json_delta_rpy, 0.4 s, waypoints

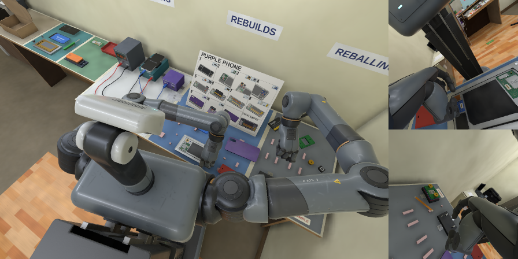R 380 -414 141, 0 0 -100, -97 -23 0, 14, tips 17 25 108, 26 68 109, 6 44 75, -13 40 67. L 303 -116 25, -1 0 -100, 100 -4 -1, 4, tips 17 -32 108, 25 -60 109, 6 -44 74, -13 -40 66. Base. Camera -36 -150 843, 51 14 -85, 28 -96 1

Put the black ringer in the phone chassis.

{"right": {"position": {"x": 23.4, "y": -125.3, "z": -46.0}, "rotation": {"roll": -0.3, "pitch": -0.2, "yaw": 6.2}, "grip": 0.17, "thumb": {"thumb_x": 0.0, "thumb_y": -1.9, "thumb_z": 0.3}, "index": {"index_x": 0.5, "index_y": 1.7, "index_z": 0.0}, "middle": {"middle_x": 0.0, "middle_y": 0.2, "middle_z": 0.5}, "ring": {"ring_x": -0.2, "ring_y": 0.0, "ring_z": 0.1}}, "left": {"position": {"x": 42.2, "y": 114.2, "z": 68.9}, "rotation": {"roll": 0.2, "pitch": 0.0, "yaw": 24.5}, "thumb": {"thumb_x": 0.1, "thumb_y": -0.1, "thumb_z": 0.0}, "index": {"index_x": 0.6, "index_y": 0.0, "index_z": 0.0}, "middle": {"middle_x": 0.0, "middle_y": 0.0, "middle_z": 0.2}, "ring": {"ring_x": -0.2, "ring_y": -0.2, "ring_z": -0.7}}}
